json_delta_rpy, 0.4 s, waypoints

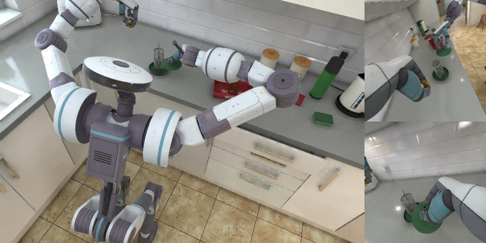R 642 -53 1082, 15 66 -73, 98 -22 0, 8, tips 21 38 153, 23 80 155, 9 55 80. L 765 242 1164, -11 -3 -99, -22 98 0, 2, tips 22 -43 153, 24 -75 155, 9 -56 78. Camera -503 -380 1958, 63 13 -76, 27 -96 6

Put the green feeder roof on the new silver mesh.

{"right": {"position": {"x": 37.5, "y": 46.6, "z": 77.0}, "rotation": {"roll": 0.0, "pitch": -0.1, "yaw": 0.0}, "grip": 0.00, "thumb": {"thumb_x": 3.1, "thumb_y": 21.9, "thumb_z": -7.0}, "index": {"index_x": 3.0, "index_y": -21.0, "index_z": -7.0}, "middle": {"middle_x": 0.0, "middle_y": 1.0, "middle_z": -1.1}}, "left": {"position": {"x": 0.3, "y": 0.0, "z": 0.0}, "grip": 0.00, "thumb": {"thumb_x": 2.4, "thumb_y": -16.1, "thumb_z": -5.0}, "index": {"index_x": 2.5, "index_y": 17.3, "index_z": -5.9}}}
